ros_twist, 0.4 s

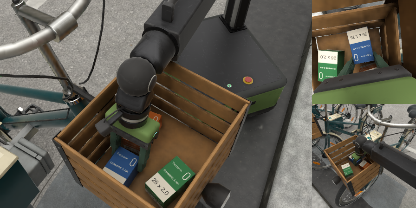R 642 -644 745, 11 -15 -98, -77 -63 1, 62. Camera 1010 -717 1469, -55 21 -81, 34 94 1

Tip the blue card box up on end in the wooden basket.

twist: {linear: {x: -0.001, y: 0.001, z: -0.001}, angular: {x: 0.00, y: -0.01, z: -0.02}}
gripper: {position: 0.068}
